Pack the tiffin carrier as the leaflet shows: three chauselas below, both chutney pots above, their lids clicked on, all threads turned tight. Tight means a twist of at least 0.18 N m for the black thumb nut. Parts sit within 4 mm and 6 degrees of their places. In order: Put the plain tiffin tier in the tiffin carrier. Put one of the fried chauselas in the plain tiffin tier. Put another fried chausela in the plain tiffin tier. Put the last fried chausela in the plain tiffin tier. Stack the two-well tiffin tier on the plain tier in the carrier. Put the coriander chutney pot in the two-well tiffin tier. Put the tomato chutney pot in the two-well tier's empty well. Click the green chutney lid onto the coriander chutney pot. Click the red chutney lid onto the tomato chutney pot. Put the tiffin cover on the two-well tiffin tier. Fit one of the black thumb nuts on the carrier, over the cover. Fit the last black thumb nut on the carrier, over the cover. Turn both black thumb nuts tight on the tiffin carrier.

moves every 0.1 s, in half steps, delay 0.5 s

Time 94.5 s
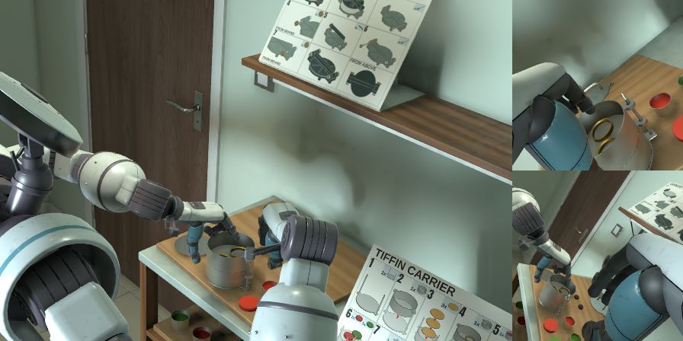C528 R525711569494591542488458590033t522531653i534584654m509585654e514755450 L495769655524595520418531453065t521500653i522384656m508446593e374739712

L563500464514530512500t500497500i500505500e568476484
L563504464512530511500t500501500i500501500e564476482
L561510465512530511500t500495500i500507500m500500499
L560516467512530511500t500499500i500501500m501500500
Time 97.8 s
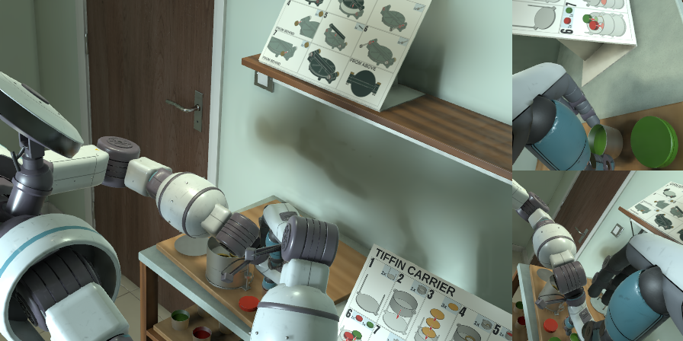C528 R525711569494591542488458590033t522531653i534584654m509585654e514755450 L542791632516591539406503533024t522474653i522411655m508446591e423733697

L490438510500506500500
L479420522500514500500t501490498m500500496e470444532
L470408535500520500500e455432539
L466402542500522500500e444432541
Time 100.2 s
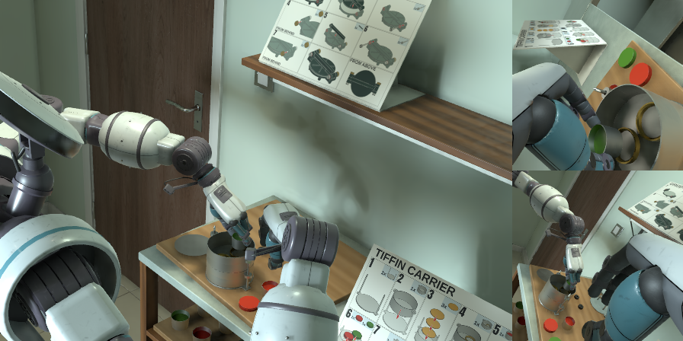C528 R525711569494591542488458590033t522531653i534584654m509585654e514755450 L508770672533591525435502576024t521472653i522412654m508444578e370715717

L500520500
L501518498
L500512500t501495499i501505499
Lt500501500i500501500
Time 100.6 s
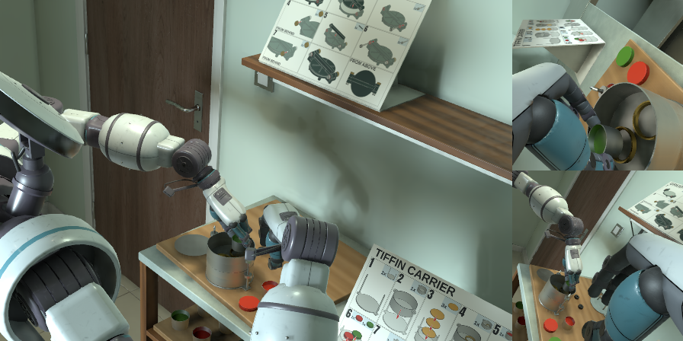C528 R525711569494591542488458590033t522531653i534584654m509585654e514756450 L508773672533591526436502577024t521472653i522412654m508444578e369715717

L498500499i500499500
hold
Lt500501500i500499500
Li500499500
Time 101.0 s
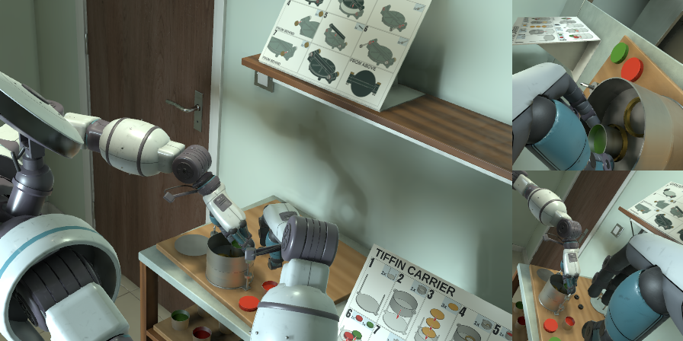C528 R525711569494591542488458590033t522531653i534584654m509585654e514756450 L508777672533591526436501577024t521473653i522412654m508444578e370717717

Lt500504500i499497500
Lt500503500
Li500498500m500501504
Li500499500m500502509
Lm500502509
Lm500500509
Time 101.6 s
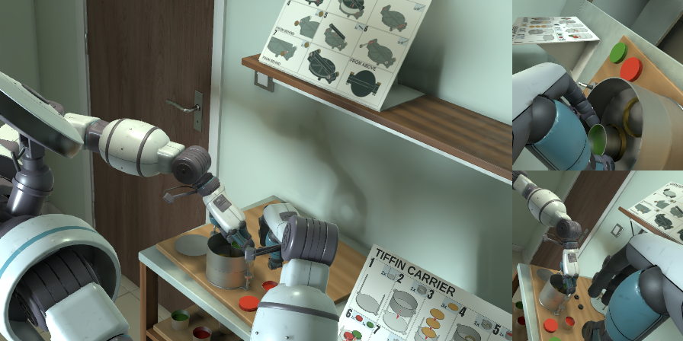C528 R525711569494591542488458590033t522531653i534584654m509585654e514756450 L508777672533591526436501577027t521475653i522410655m508444578e370718717

Lm500500506
Lm500500503
Lm500500502
L500488500
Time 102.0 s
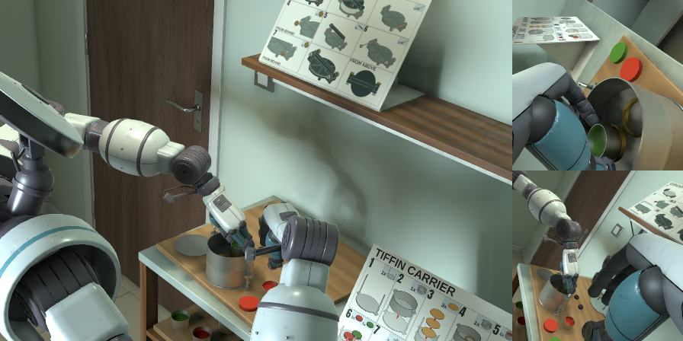C528 R525711569494591542488458590033t522531653i534584654m509585654e514756450 L508777672533591526436501577030t521477653i522407655m508446585e370718717

L501466498
L510450493494500505500t501503500i500496500
L527444480487500515500t501505500i500495500e547468499
L541456466482500522500t500504500
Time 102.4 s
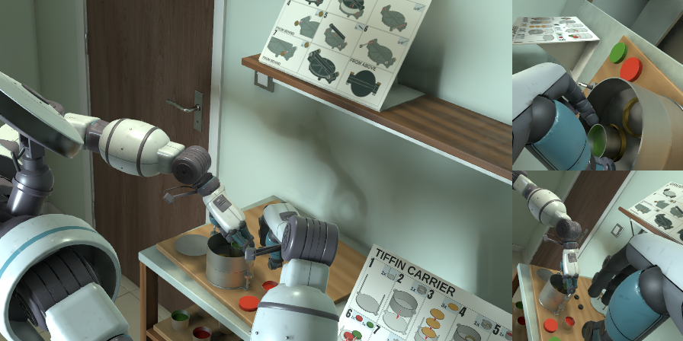C528 R525711569494591542488458590033t522531653i534584654m509585654e514756450 L508777672533591526436501577030t521478653i522407655m508446592e370718717

L551474455480500525500
L554492452477500525500
L556496452477500525500
L552504454477500525500e593504473
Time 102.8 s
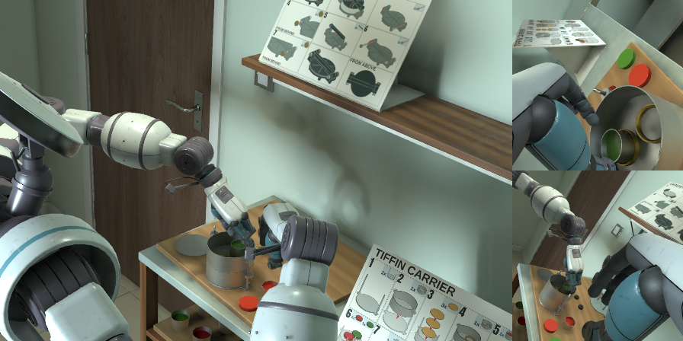C528 R524711569494591542488458590033t522531653i534584654m509585654e514756450 L509769671530592523436502576033t521479653i522405655m508446593e371715717

L551512455480500525500
L545526464480498525500
L535550471478498524500
L523560482482500519500
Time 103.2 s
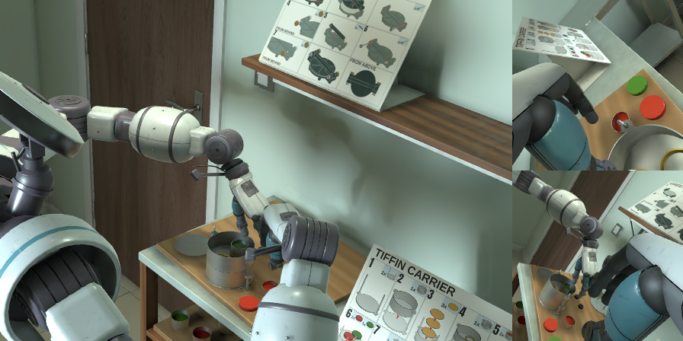C528 R525711569494591542488458590033t522531653i534584654m509585654e514755450 L520765660512599508435502576037t521482653i522402655m508446593e389712715

L511554491490500510500e524528483
L502534497
L498514499
hold
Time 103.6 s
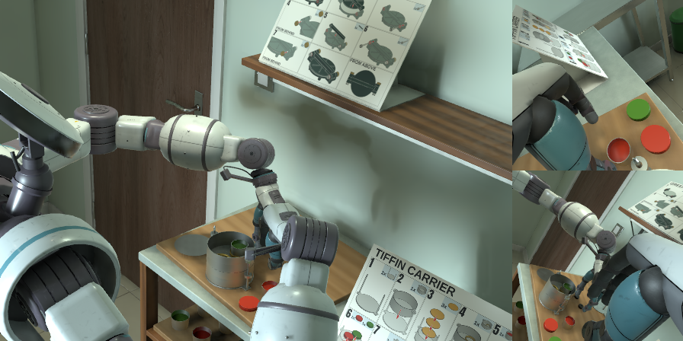C528 R525711568494591542488458590033t522531653i534584654m509585654e514755450 L529769650493599491435502576037t521482653i522402655m508446593e409715708

hold
hold
hold
L499520502
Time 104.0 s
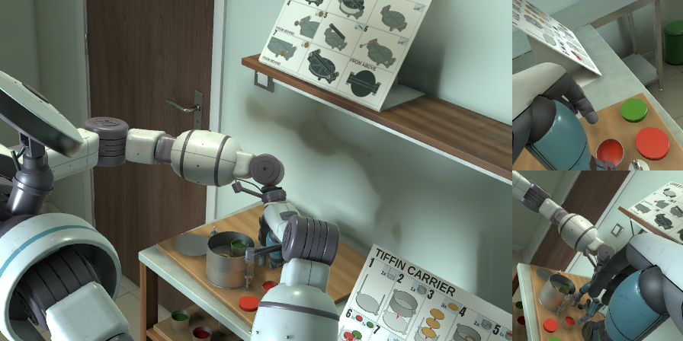C528 R525711569494591542488458590033t522531653i534584654m509585654e514755450 L531778648485598485435502576037t521482653i522402655m508446593e415722704

L499538502
L500544500
L503538500t500497500i500502500
L498536499t500493500i500505500e502512497
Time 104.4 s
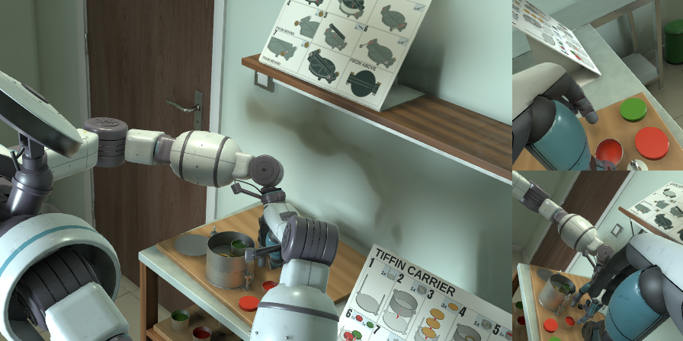C528 R525711569494591542488458590033t522531653i534584654m509585654e513755450 L531779648486598485435502576037t521482653i522402655m508446593e415722704

L498528499t500490500i500508500
L498514499t500496500i500506500
Lt500497500i500505500
L500500500t500497500i501505500
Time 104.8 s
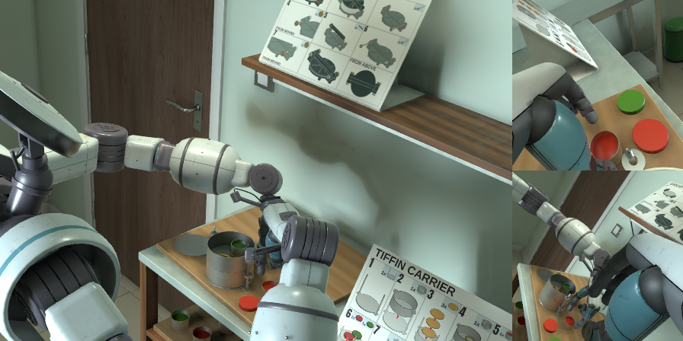C528 R525711569494591542488458590033t522531653i534584654m509585654e513755450 L531786648486598485435502576037t521482653i522402655m508446593e415726703

Li500501500
Lt500498500i500503500
Lt501495499i501506499m500500497
Lt501492498i501510498m500501496
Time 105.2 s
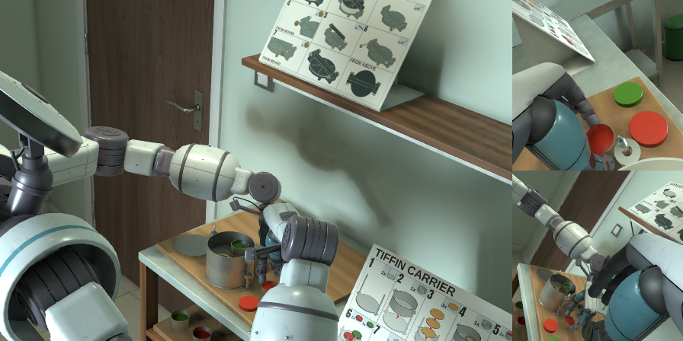C528 R525711569494591542488458590033t522531653i534584654m509585654e513755450 L531791648486598485435502576026t521474653i522409655m508446593e415728703

Lm500500496
Lt501490498i501510498m500500496
Lm500500496
L500496500m500500496
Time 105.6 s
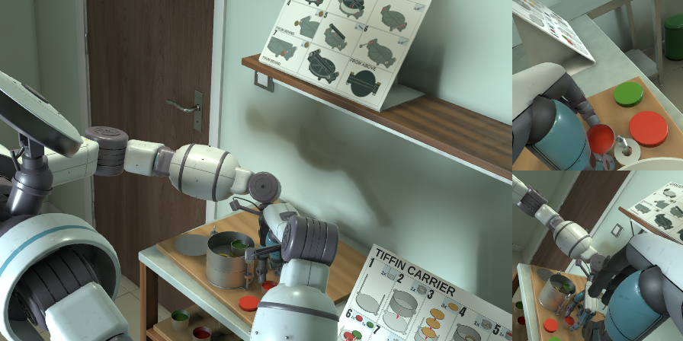C528 R525711569494591542488458590033t522531653i534584654m509585654e513755450 L531791648486598485435502576025t521473653i522410655m508446593e415728703

L500478500m500500496
L499454502
L496434502m500500496
L492420504e496456512
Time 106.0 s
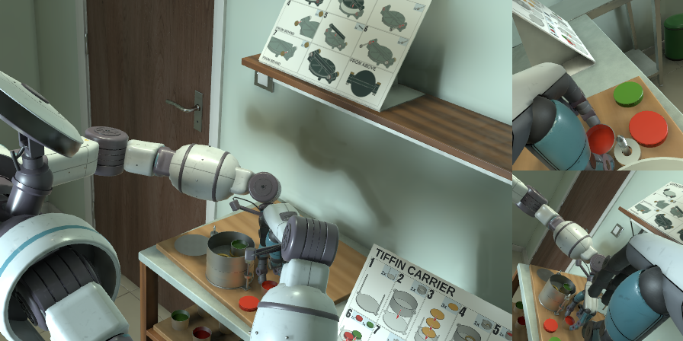C528 R525711569494591542488458590033t522531653i534584654m509585654e513755450 L531791648486598485435502576023t521473653i522412654m509446587e415728703

L487410505499502502500e492450514
L483404507m500499498e488452514
L471408514e473456518
L454418524500502500500e457460523
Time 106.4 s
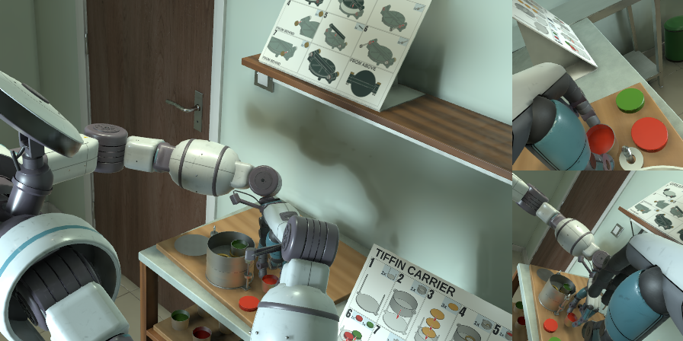C528 R525711569494591542488458590033t522531653i534584654m509585654e513755450 L531784648486598485435502576023t521473653i522412654m509446583e415726703

L431446535e436476528
L414472542e418492530
L409496546e409502528
L413518544499502502500e412510524
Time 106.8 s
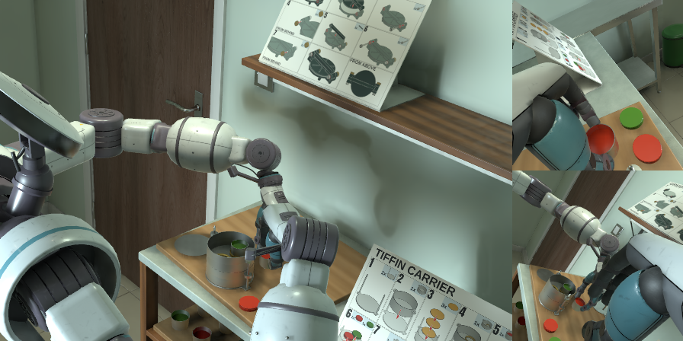C528 R525711569494591542488458590033t522531653i534584654m509585654e514756450 L527765649486598485435502576024t521473653i522412654m509445579e413717706

L431548535e431522515
L455566522e451530507
L477568511e474530501
L492554504e491522499
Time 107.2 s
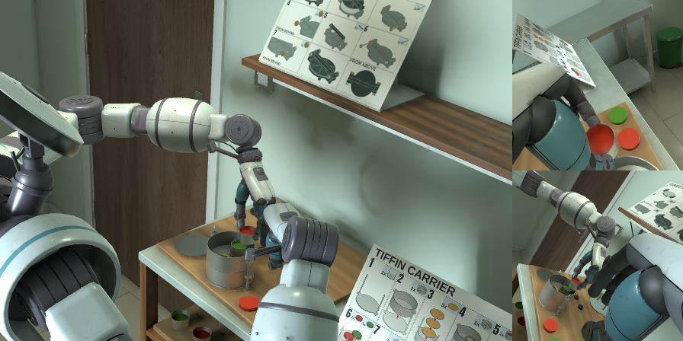C528 R525711569494590542488457590033t522531653i534584654m509585654e513756450 L512754657486598486436502577024t521473653i522412654m509445579e399711712

L499530502
hold
hold
hold
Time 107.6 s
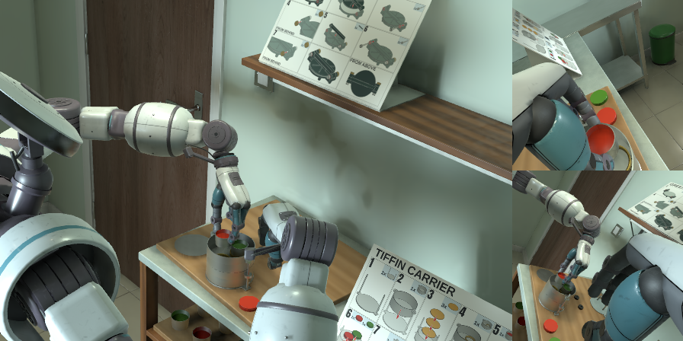C528 R525711569494591542488458590033t522531653i534584654m509585654e513756450 L498765664486598485436502577024t521473653i522412654m509445579e383715716

L501510496502500501500
L502522494
L501524496
L500520500
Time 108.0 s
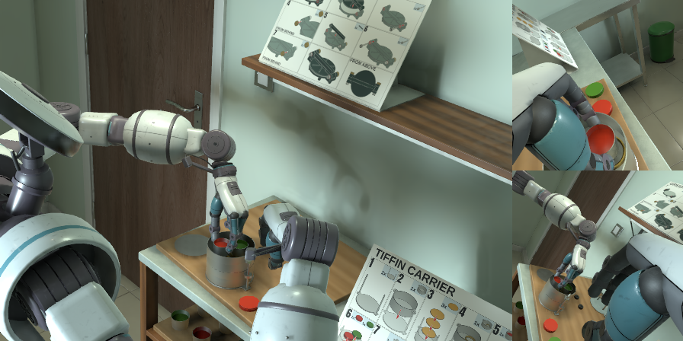C528 R525711569494591542488458590033t522531653i534584654m509585654e513755450 L498770664485598485436502577024t521473653i522412654m509445579e382718715

L500516500500500500500
L500514500t501493499i501507499m500499500
L500508500t500498500i500502500m500499500
Lt500501500i500499500m500501500
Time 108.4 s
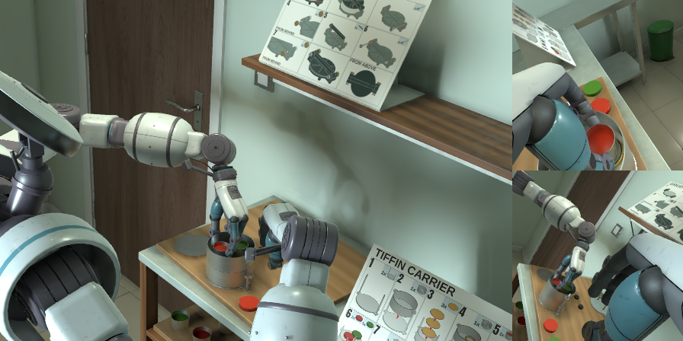C528 R525711569494591542488458590033t522531653i534584654m509585654e513755450 L498774663485598486436501577024t521473653i522412654m509445579e383719715

Lm500501500
Lt500501500i500499500
Li500499500
Lt500502500i499498500
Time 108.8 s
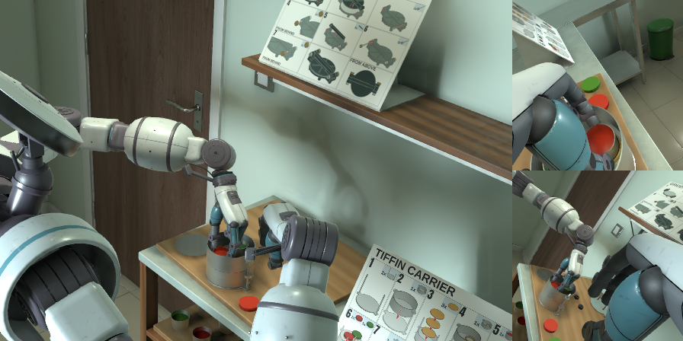C528 R525711569494591542488458590033t522531653i534584654m509585654e513755450 L498777663485598486436501577024t521473653i522412654m509444579e383721715

hold
Li500499500
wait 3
L502472497500502500500
L506446492501504498500i500499500e510474503
L519442469504514491500t500504500i499495500m500501505e524470500
L533456447504526483500t500507500i499493500m500500507
L545472434506532482500i500494500m500500507
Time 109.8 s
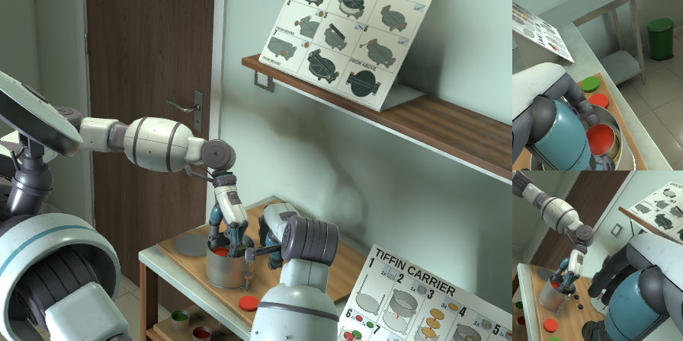C528 R525711569494591542488458590033t522531653i534584654m509585654e513755450 L498777663485598486436501577029t521476653i522409655m509445579e383721715

L548488429506532482500m500500508e564506482
L549498427504530481500m500500507e565506480
L548500429504530481500e565510477
L545504429507532480500e565514475
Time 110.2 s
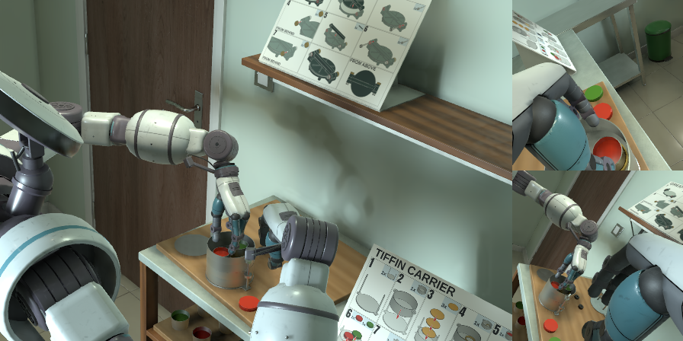C528 R525711569494591542488458590033t522531653i534584654m509585654e514756450 L500768661487598488440502580030t521477653i522407655m509446580e385717715

L544506431505532479500m500500501e561514472
L541518436504532481500e557518472
L538528443507530480500
L531552453507530480500
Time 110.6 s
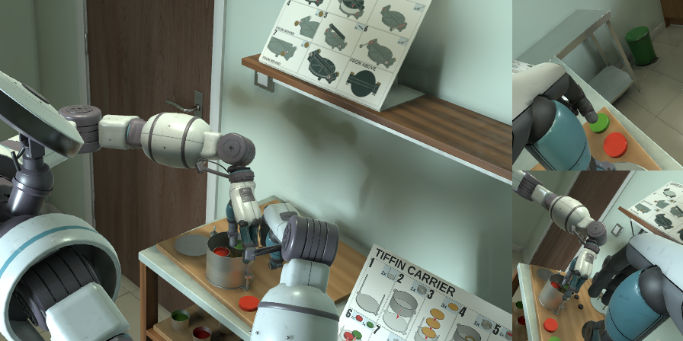C528 R525711569494591542488458590033t522531653i534584654m509585654e514755450 L510764645499600493462506592039t521483653i522401655m509446590e399718711

L523568465504530481500
L513568478502520487500e514538483
L507554490503510492500
L502530497
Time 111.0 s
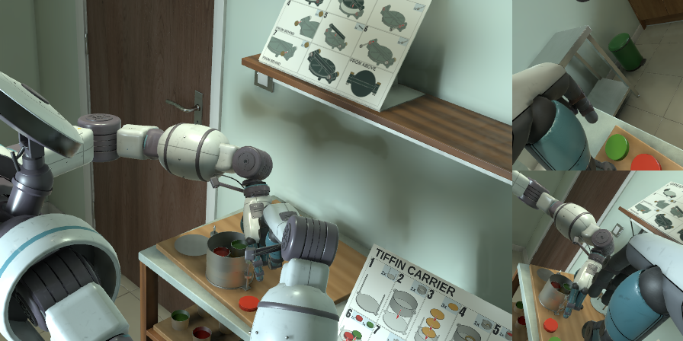C528 R525711569494591542488458590033t522531653i534584654m509585654e514755450 L521766631512599496486506599039t521483653i522401655m509446592e413721705

hold
L500500500
hold
hold
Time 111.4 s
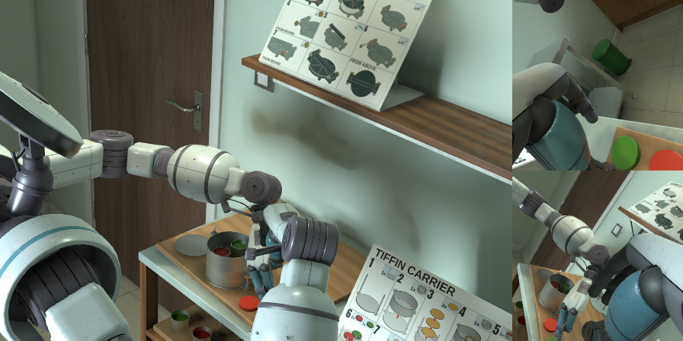C528 R525711569494591542488458590033t522531653i534584654m509585654e514755450 L526779622524597495507503600039t521483653i522401655m509446592e420729700

hold
L503518502
L505536503498500499500
L505544503
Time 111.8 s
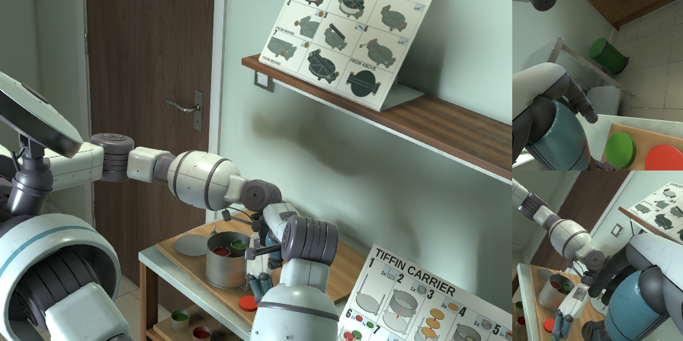C528 R525711569494591542488458590033t522531653i534584654m509585654e514755450 L527783622526597496509502600039t521483653i522401655m509446592e420731699

L505538503t500498500i500502500
L504532501t500495500i500505500e503510495
L502528497e502506497
L500516497t500496500i500505500
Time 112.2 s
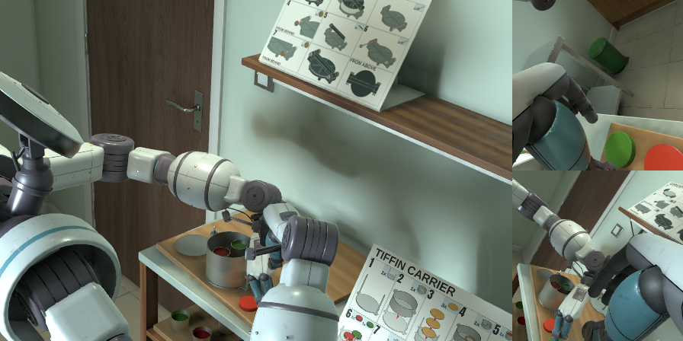C528 R525711569494591542488458590033t522531653i534584654m509585654e514755450 L527785622526597496508502600039t521483653i522401655m509446592e420732699

L500506500t500496500i500505500
hold
Lt501496500i500503500
Lt501498500
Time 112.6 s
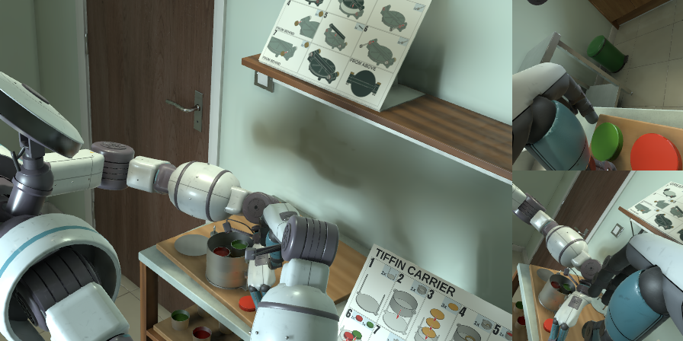C528 R525711569494591542488458590033t522531653i534584654m509585654e514755450 L528793623526596495509503600037t521482653i522403655m509446592e420737698

Lt501496499i501505499m500500497
Lm500501496
Lt501495500i501505500m500500496
Li500504500m500500496
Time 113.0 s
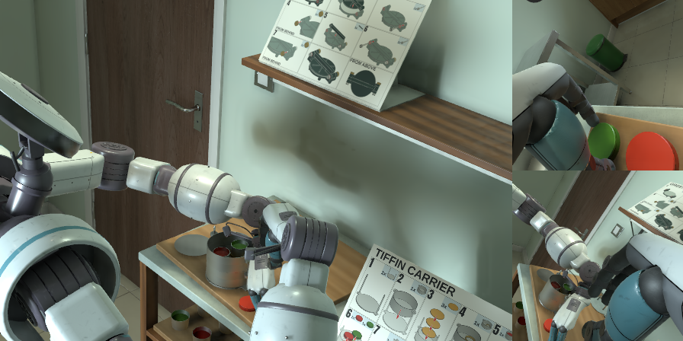C528 R525711569494591542488458590033t522531653i534584654m509585654e514756450 L528795623526596496508502600031t521478653i522408655m509446592e420737698

Lm500500496
Lm500500496
Lm500499497
hold
L500500500
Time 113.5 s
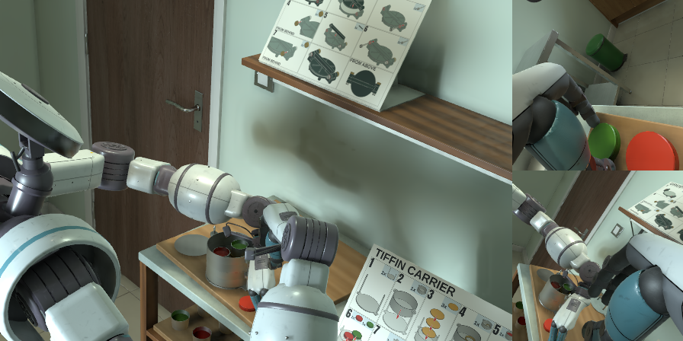C528 R525711569494591542488458590033t522531653i534584654m509585654e514756450 L528795623526596496508502600030t521479653i522410655m509446589e420737698

L500496500
L500492500
L500486500t500494499i501506499
L500468500
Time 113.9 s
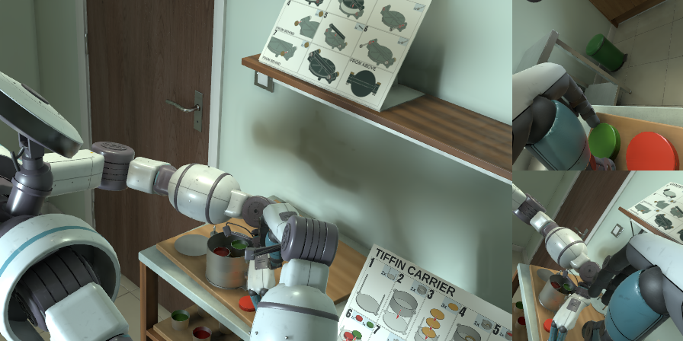C528 R525711569494591542488458590033t522531653i534584654m509585654e514756450 L528795622526596496508502600030t521478653i522410655m509445584e420737698

L499450502500496500500
L496430509500488500500e490460517
L493416517500480500500e480450525
L489406526500472500500e469446530
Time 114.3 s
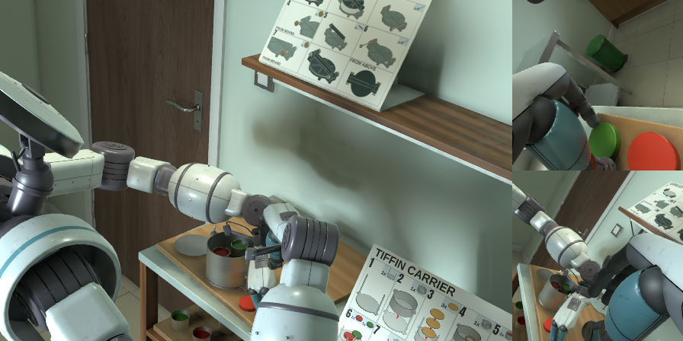C528 R525711569494591542488458590033t522531653i534584654m509585654e514756450 L528794623526596495508502600030t521478653i522410655m509445583e420737698

L485408536499468502500e458446532
L480422557498466499500e443452536
L470446577498464499500e427466537
L464472592499464502500e416478536
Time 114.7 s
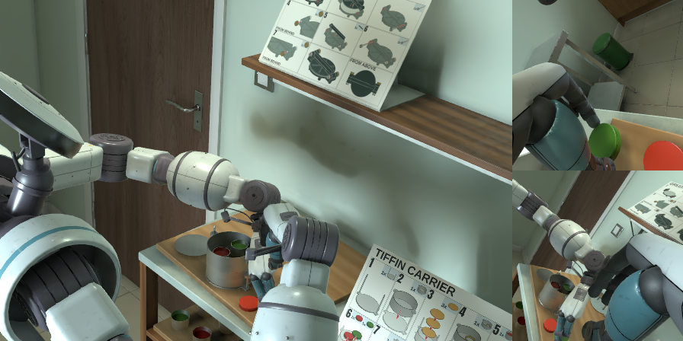C528 R525711569494591542488458590033t522531653i534584654m509585654e514756450 L528781624526596497502502600029t521478653i522410655m509445583e419732700

L464486599500466500500e415484530
L461500600500468500500e413490526
L461506600500468500500e416494521
L463512597500468500500e418492518
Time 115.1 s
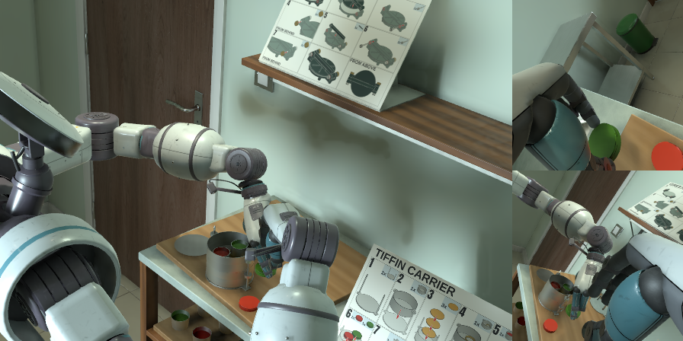C528 R525711568494591542488457590033t522531653i534584654m509585654e513756450 L524763634526596504478502597029t521478653i522410655m509445583e410720707

L466526589500470500500
L478538563500478500500
L487544532502488501500
L496528512
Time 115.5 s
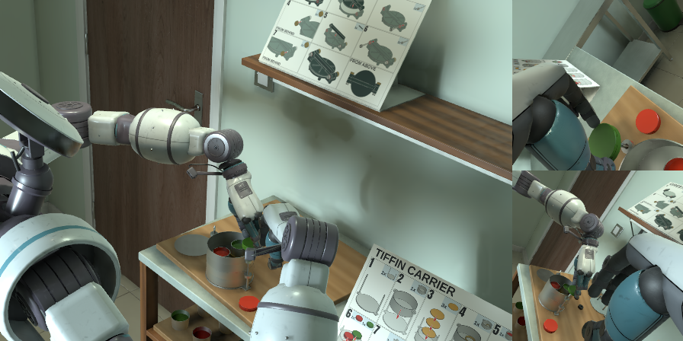C528 R525711569494591542488457590033t522531653i534584654m509585654e513756450 L516761656524597510453503588029t521478653i522410655m509445583e391716714

hold
L501500498501500498500
hold
hold
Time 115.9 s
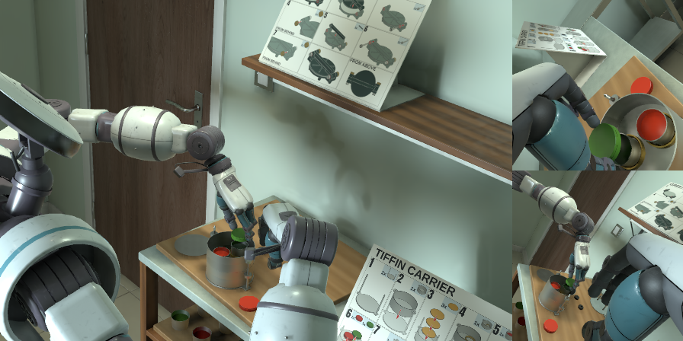C528 R524711569494591542488458590033t522531653i534584654m509585654e514756450 L509767672522597514437503578029t521478653i522410655m509445583e376717717

L500504497
L500508493500500503500
L500508493
L500504497500500500500
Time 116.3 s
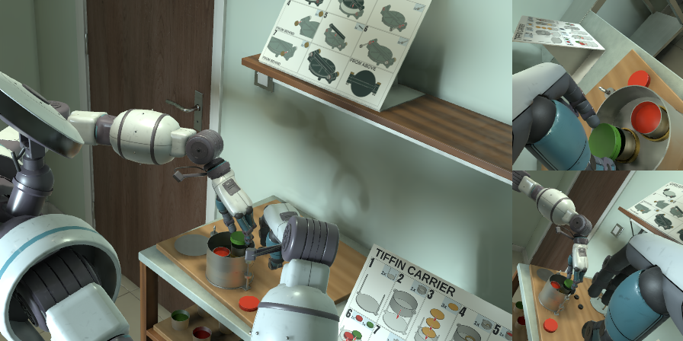C528 R525711569494591542488458590033t522531653i534584654m509585654e514756450 L509769673522596515436503577029t521478653i522410655m509445583e375718717

L500508500
L499512502
L500516500
L500516500
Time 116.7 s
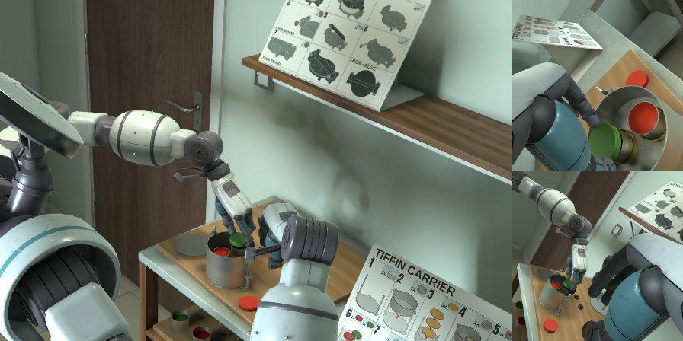C528 R525711569494591542488458590033t522531653i534584654m509585654e514756450 L509771672521597515436502577029t521478653i522410655m509445583e375718717

hold
L499504502
hold
hold
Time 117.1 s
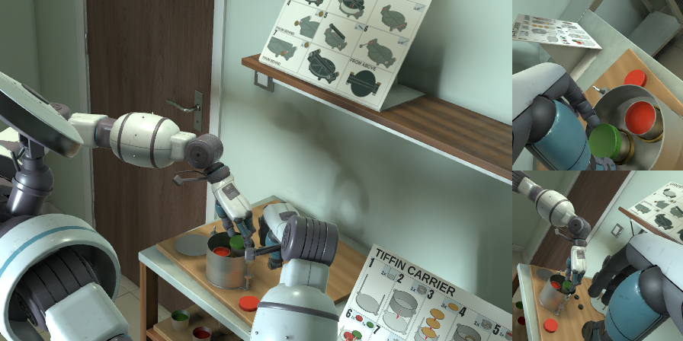C528 R525711569494591542488458590033t522531653i534584654m509585654e514756450 L509773672521597515436502577029t521478653i522410655m509445583e375719716

Lt500496500i500504500
Lt500499500i500501500
Lt500501500i500500499
Li500500499
L502502501t500501500i500499500
Lt500501500
Lt500504500i500497500
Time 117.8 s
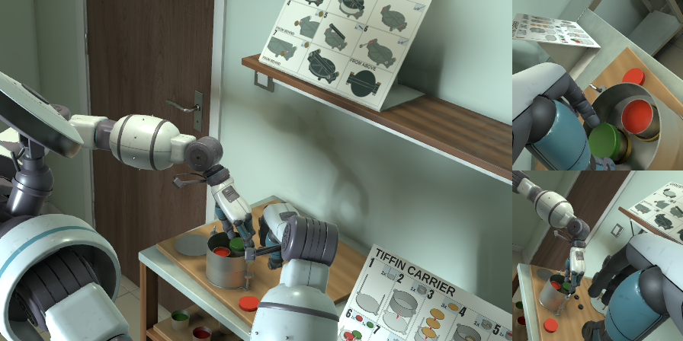C528 R525711569494591542488458590033t522531653i534584654m509585654e514756450 L509774672521597515436502577030t521478653i522409655m509445583e375720716

Lt500505500i500497500
Lt500506500
hold
Lt499505500
L499498502t499505500
L499496502t499506500
L499490502
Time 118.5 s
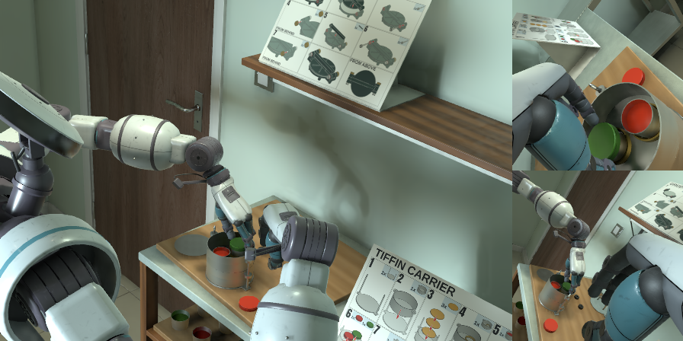C528 R525711569494591542488458590033t522531653i534584654m509585654e514756450 L509774672521597515436502577034t521480653i522406654m509445583e375720716

L499484502t499500500i500501500m500501510
L500482500t499493500i500505500e502486501
L500486500t500489500i501508500
L502492501498500503500t500488500i501510500m500499502
L502500501494500505500t500489500i501511500
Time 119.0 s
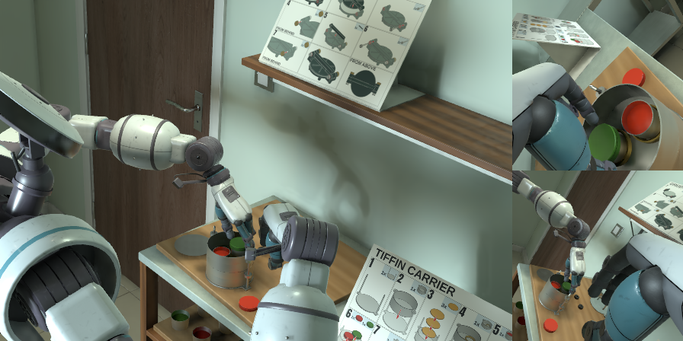C528 R525711569494591542488458590033t522531653i534584654m509585654e514756450 L509774672521597515436502577037t522483653i522405655m509445583e375720716

L502500501494500505500t500491500i500504500
L500502503495498507500t500492500i500504500
L500500503495498507500t500499499i500504499m500500499
L502500501494500505500t501492498i502514497m500500497
